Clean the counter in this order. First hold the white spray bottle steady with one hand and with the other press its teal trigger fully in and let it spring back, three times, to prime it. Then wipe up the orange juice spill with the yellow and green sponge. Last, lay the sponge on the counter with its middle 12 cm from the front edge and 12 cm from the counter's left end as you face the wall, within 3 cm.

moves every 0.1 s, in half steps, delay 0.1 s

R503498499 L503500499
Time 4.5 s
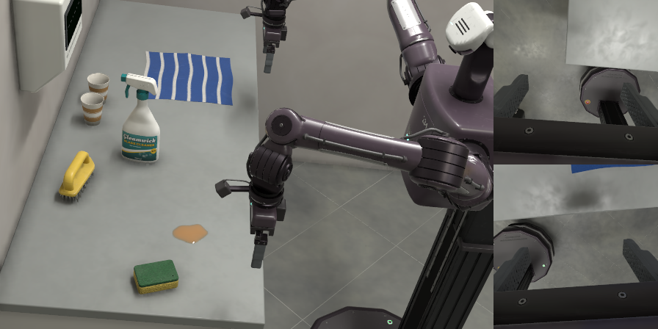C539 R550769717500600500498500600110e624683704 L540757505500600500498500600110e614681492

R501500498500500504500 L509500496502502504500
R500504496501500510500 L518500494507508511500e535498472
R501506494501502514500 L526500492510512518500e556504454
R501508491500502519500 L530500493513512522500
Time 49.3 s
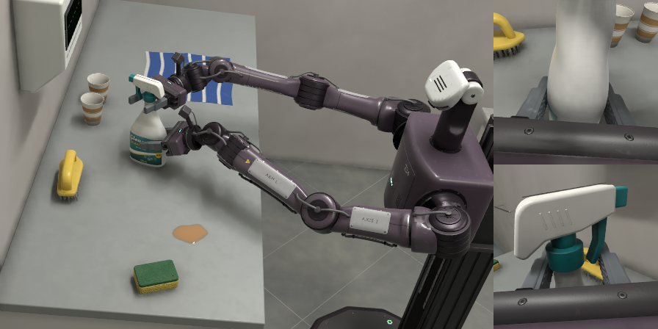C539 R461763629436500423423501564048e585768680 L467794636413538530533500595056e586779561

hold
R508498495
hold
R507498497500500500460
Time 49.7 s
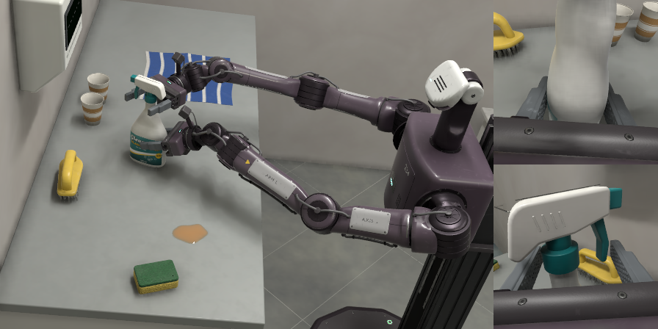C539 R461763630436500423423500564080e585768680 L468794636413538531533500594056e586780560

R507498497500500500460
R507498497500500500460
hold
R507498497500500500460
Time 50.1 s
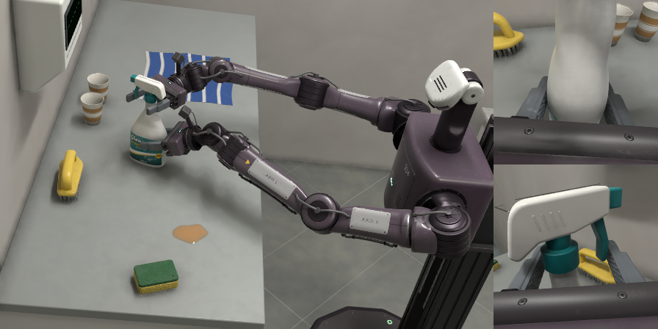C539 R461763630436500423423500564057e585768680 L468794635413538531533500594056e586780560

R507498497502500501490
R505498499502500501490
R505498499501500503490
R505496499501498503490
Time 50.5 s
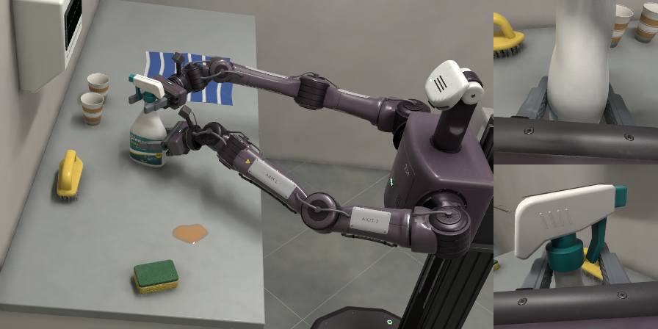C539 R461763629436500423423501564049e585768681 L467794636413538530533500594056e586779561

hold
hold
hold
hold
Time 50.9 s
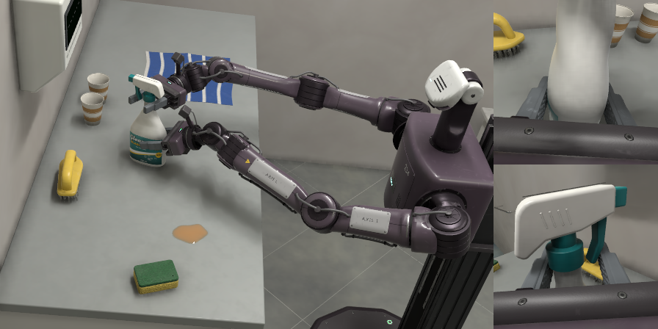C539 R461763630436500423423501564048e585768680 L467794636413538530533500595056e586779561

hold
R507498497501500503536
hold
hold
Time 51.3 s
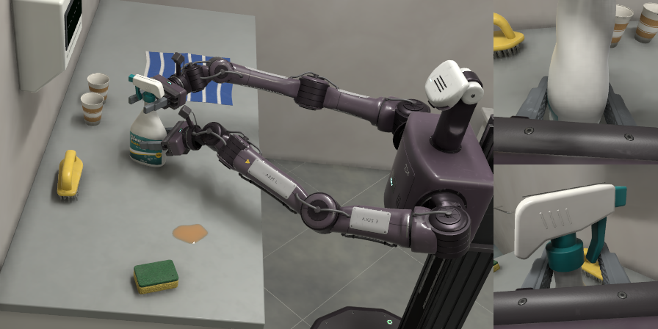C539 R461763629436500423423501564048e585768681 L467794636413538531533500594056e586779561

hold
hold
R508496495
hold
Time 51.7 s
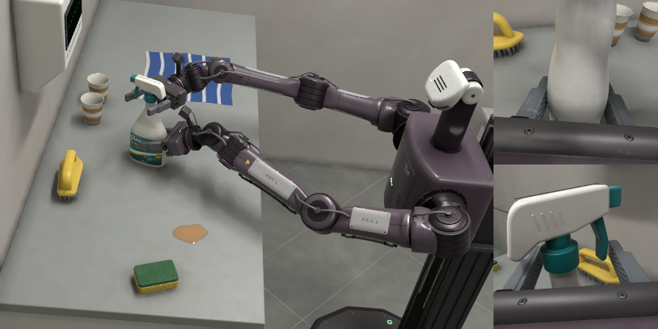C539 R461763630436500423423501564083e585768680 L468794636413538531533500594056e586780560

hold
R511498505502500501526 L507496497502500501540
R524498519 L507496497502500501540
R538498537 L507496497499500502540
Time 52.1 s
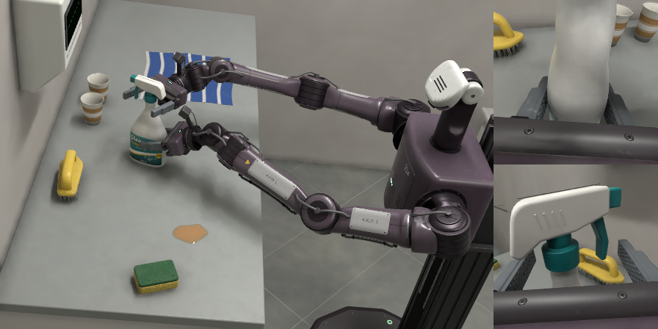C539 R463763631436500423423500564110e587769683 L468794635413538531533499594056e586780560

R553498555501502498500 L507496497499500502540
R558498566503506495500 L505498496500500500540
R557502568509512489500 L503500495500500500530
R550504561514518485500
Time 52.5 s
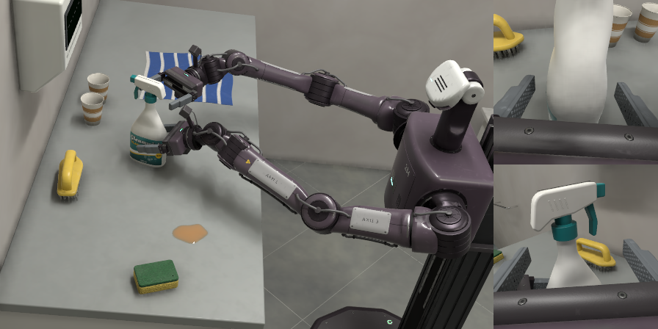C539 R474763646432506427427501568110e598774699 L468794636413538531534500594100e586780561

R542502551516520486500
R533502539516520486500 L514494492
R525502529513518487500 L532488486
R518500520509512489500 L551478477
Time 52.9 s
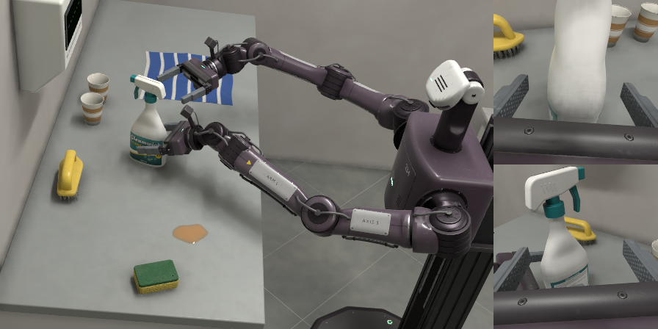C539 R481764656423521439438500579110e607773707 L471793635413538531534500594110e586783556

R512500512507508492500e506486506 L571468471e499542436
R508500507505506496500 L582464461501498498500e504542435
L582468447500496496500e511544443
L567474428501490491500e515540455
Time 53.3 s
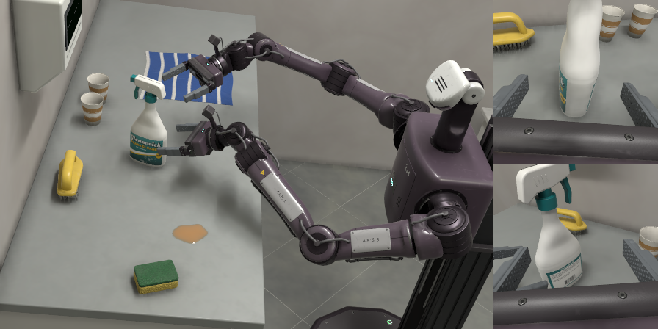C539 R483764658421526444442500581110e608771709 L487786626413539530532500595110e587794541

L540488407501484487500e516536470
L519500395500480481500e517532484
L509506389499480478500e518530494
L507506388501478479500
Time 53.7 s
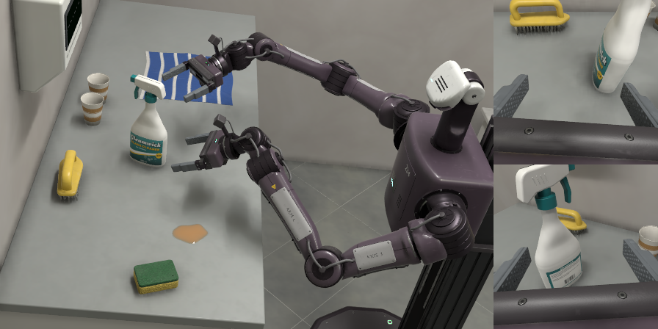C539 R483764658422526444442500581110e608770709 L493785604415550518519496598110e591802536

L507506388501478479500
L509506389501478479500
L509508389501478479500
R503498499 L507508388499478478500
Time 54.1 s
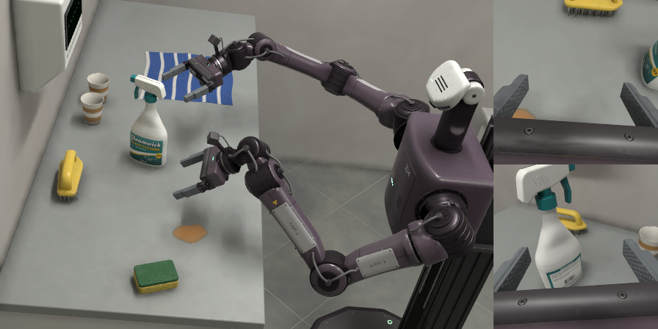C539 R483764658422526444442500581110e608770709 L494786583420560507504494600110e594806537

L509506389499478478500
L509506389501478479500
L509506389501478479500
L510506391499478478500
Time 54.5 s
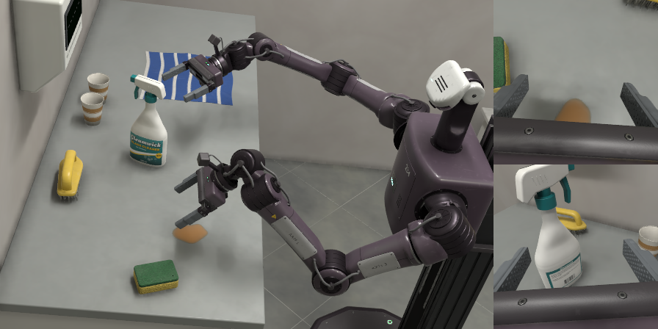C539 R483764658422526444442500581110e608771709 L496788555433573493485495599110e595807538

L510506394499478478500
L509504400500480481500
L508504414499482486500
L509502431500486488500
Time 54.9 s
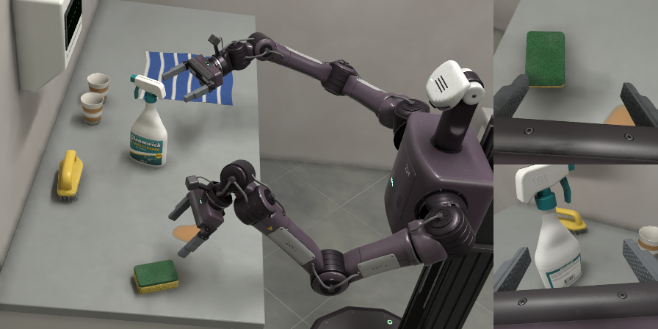C539 R483764658422526444442500581110e608771709 L497790534445582484469498595110e592804534

L508502449501490491500
L505498465500492496500
L503498483499496497500
hold
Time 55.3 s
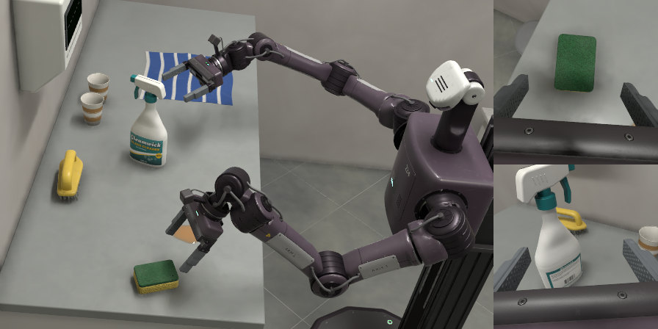C539 R483764658422526444442500581110e608771709 L498790526450585481464500593110e592802532

L504500498
hold
hold
hold
